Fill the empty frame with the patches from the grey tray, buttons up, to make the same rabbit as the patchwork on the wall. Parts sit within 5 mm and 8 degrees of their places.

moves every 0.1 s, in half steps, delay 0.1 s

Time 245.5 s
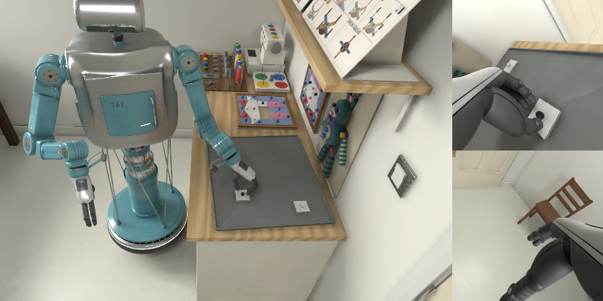C542 R396736424500600500529500404096t515488623i521606624m504606625e332713485 L533735453500600500404500530027t515474624i524432626m507432626e494716526

hold
hold
L500514500t500494500i500507500m500506500
L502528499
L500526500i500507500m500506500
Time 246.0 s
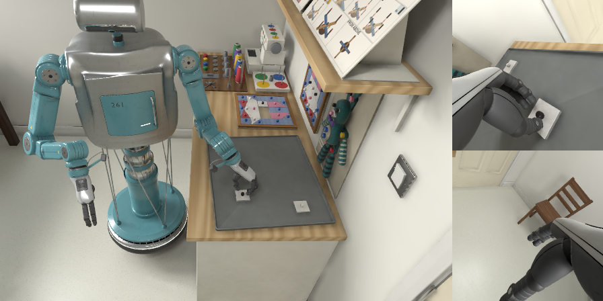C542 R396736424500600500529500404096t515488623i521606624m504606625e332713485 L533736453500600500405500530025t515473624i524434626m507433626e493716526

L501516502t500495500i500507499m500506499
L500508500t500496500i500507499m500506499
Lt500495500i500507500m500506500
Lt500500499i499500500m500505500
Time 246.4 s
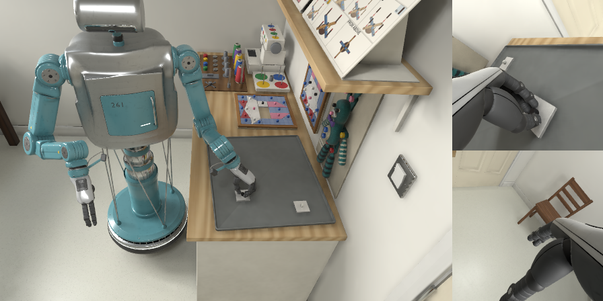C542 R396736424500600500529500404096t515488623i521606624m504606625e332713485 L533740453500600500405500530010t515467625i524443625m507442625e493717528

Lt500497499i499501499m499501499
Lt501494498i499502498m499501498
Lm500500499
Lt500495499
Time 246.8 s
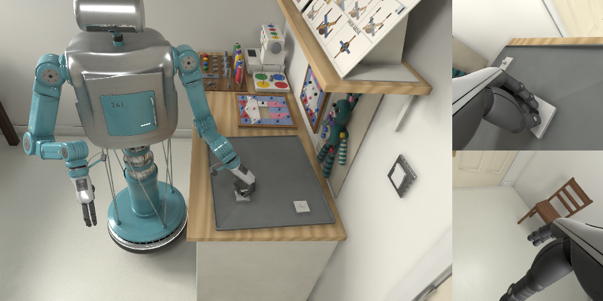C542 R396736424500600500529500404096t515488623i521606624m504606625e332713485 L533741453500600500405500530007t515466624i524444625m506443625e493717527

L500498500
L500488500
L501476502e512496497
L503462507
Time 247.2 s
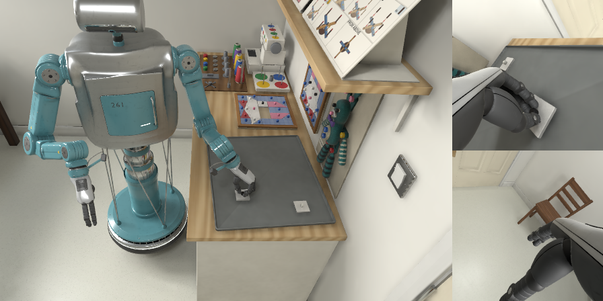C542 R396736424500600500529500404096t515488623i521606624m504606625e332713485 L533739453500600500405500530007t515466624i524444625m507443625e493717527

L506456517
L511464541m500502499
L518478567
L526490596500502500500t501495499
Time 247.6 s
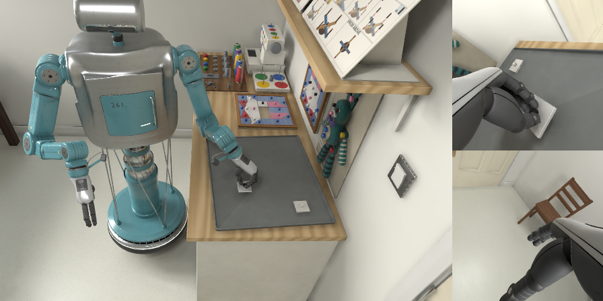C542 R396736424500600500529500404096t515488623i521606624m504606625e332713485 L536731461500600500405500530007t515466624i524444625m507443625e496716532

L532494613
L534496623
L534496623500502500500
L534496623m499502499e487480612
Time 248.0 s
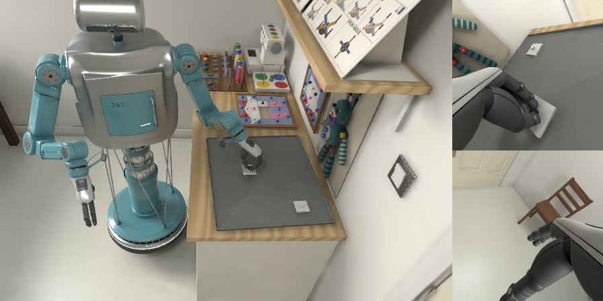C542 R396736424500600500529500404096t515488623i521606624m504606625e332713485 L541730483500600499405500531007t515465625i524444625m507443625e496716548

L533498621e481472609
L533498621502502499500e471468602
L534500623
L534500623
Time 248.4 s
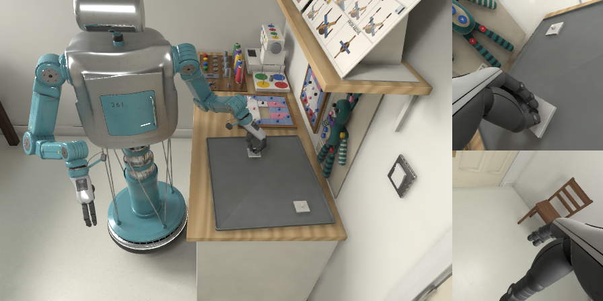C542 R396736424500600500529500404096t515488623i521606624m504606625e332713485 L549729509500600500406500533007t515465624i524444625m506443625e491711571

L534500623500502500500
L534500623
L534502623
L534502623502500499500
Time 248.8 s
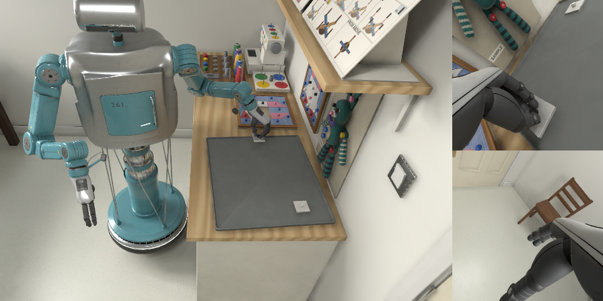C542 R396736424500600500529500404096t515488623i521606624m504606625e332713485 L556729535500600499406500534007t515465624i524444625m506443625e482703589

L532502624
L534502623500502500500
L534504623500502500500
L534504623
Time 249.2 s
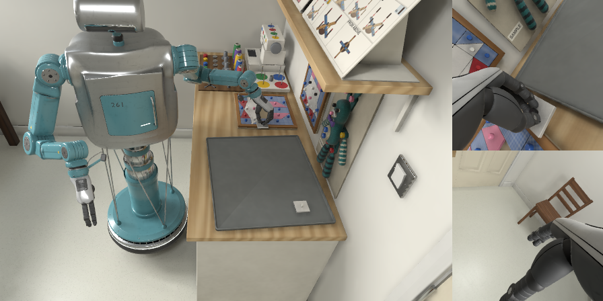C542 R396736424500600500529500404096t515488623i521606624m504606625e332713485 L563730561500600500406500535007t515465624i524444625m506443625e476693599

L532504620502502499500
L527504604
L521508583
L515514550
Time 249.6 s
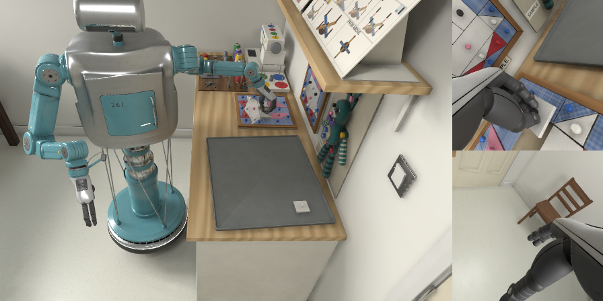C542 R396736424500600500529500404096t515488623i521606624m504606625e332713485 L569731585500600500407500536007t515465624i524444625m506443625e476685605

L508520525
L502514508
hold
hold
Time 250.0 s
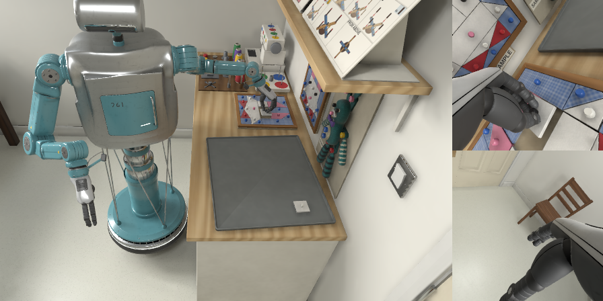C542 R396736424500600500529500404096t515488623i521606624m504606625e332713485 L571734590500600500407500536007t515465624i524444625m506443625e478684605

hold
L500510500500504500500t500495498
L498518501500506500500
L497522499500506500500
L499522498
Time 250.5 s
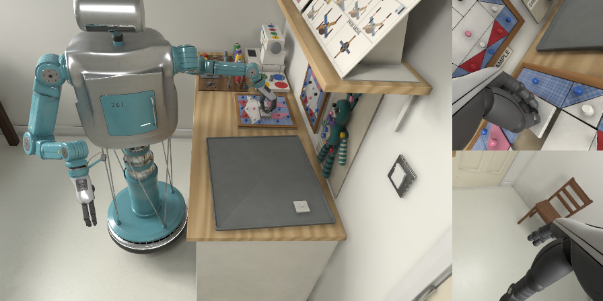C542 R396736424500600500529500404096t515488623i521606624m504606625e332713485 L570735590500600500408500538007t515465624i524444625m506443625e478685605

L501516497
L501510497
L501506497
L499506498
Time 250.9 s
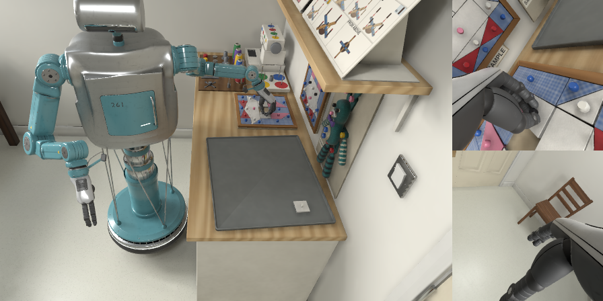C542 R396736424500600500529500404096t515488623i521606624m504606625e332713485 L570739589500600500408500540007t515465624i524444625m506443625e478686604

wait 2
L500500500t500498500i500502500m500501500
Lt500501500i500499500m500501500
Lm500499500
Lt500502500i500498500m500498500
Lt500502500i500497500m500497500
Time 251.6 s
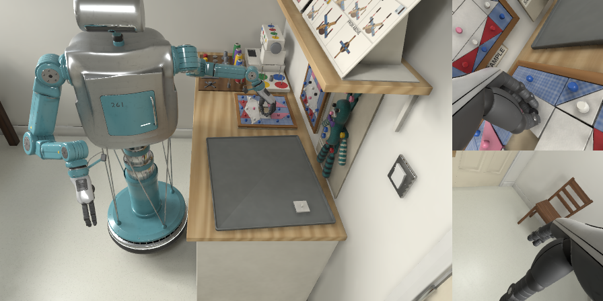C542 R396736424500600500529500404096t515488623i521606624m504606625e332713485 L570739589500600500408500540009t515467624i524443625m506442625e478686604

L500496500t500503500i500497500m500497500
L500480500t501509500i500490500m500492500
L500462496t501507500e498492505
L502460477t500504500m500494500
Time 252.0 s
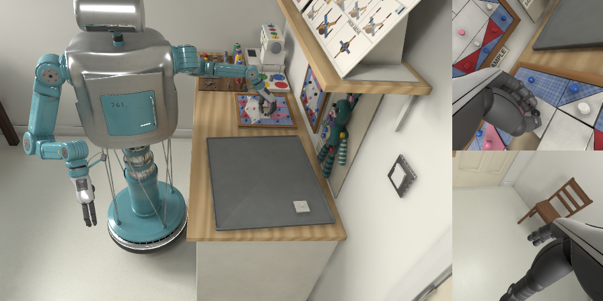C542 R396736424500600500529500404096t515488623i521606624m504606625e332713485 L570737589500600500408500540021t515472624i524436625m506436625e478686604

L506468453t500501500
L513478416498500501500
L516486389
L519490376
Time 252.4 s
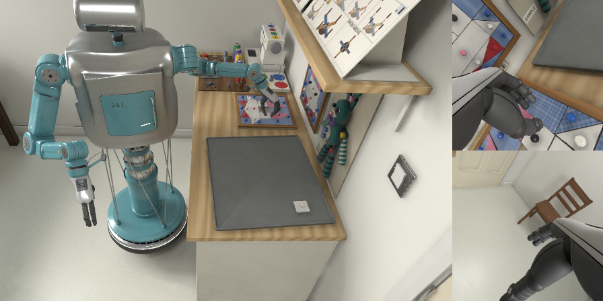C542 R396736424500600500529500404096t515488623i521606624m504606625e332713485 L572731576500600500408500540027t515475624i524432625m506432625e480686604

L518492374
L518492374
L518494374
L517496372
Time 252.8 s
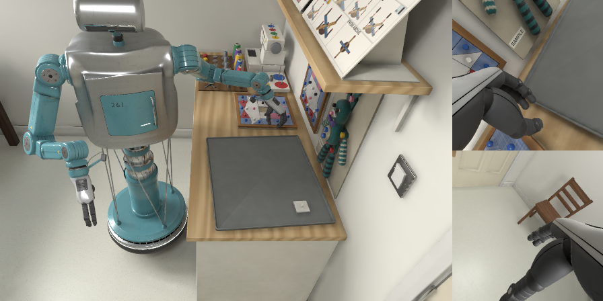C542 R396736424500600500529500404096t515488623i521606624m504606625e332713485 L576729550500600500408500540028t515475624i524432625m506432625e491690598

L517496372
L516496375
L517498377
L518500374
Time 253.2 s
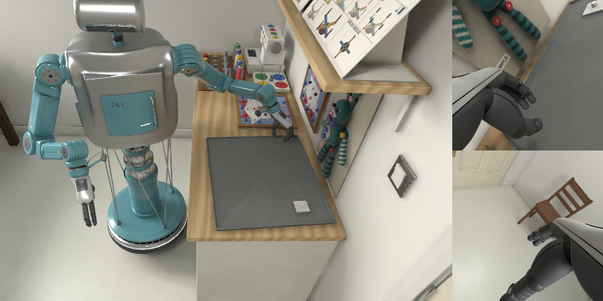C542 R396736424500600500529500404096t515488623i521606624m504606625e332713485 L579728523500600500408500540028t515475624i524432625m506432625e506695586

L518500374
L516500375
L517502377
L517504377
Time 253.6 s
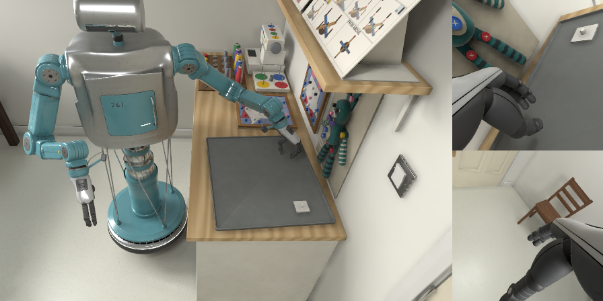C542 R396736424500600500529500404096t515488623i521606624m504606625e332713485 L584729493500600500408500539028t515475624i524432625m506432625e524695564

L518504374
L517506372
L515508373
L515510373
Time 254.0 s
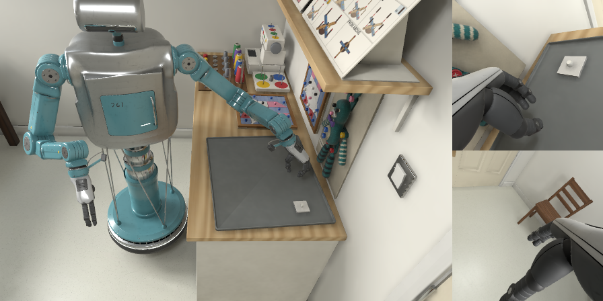C542 R396736424500600500529500404096t515488623i521606624m504606625e332713485 L588730467500600500408500539028t515475624i524432625m506432625e530693540

L514512376
L512518390
L509524412
L502524444
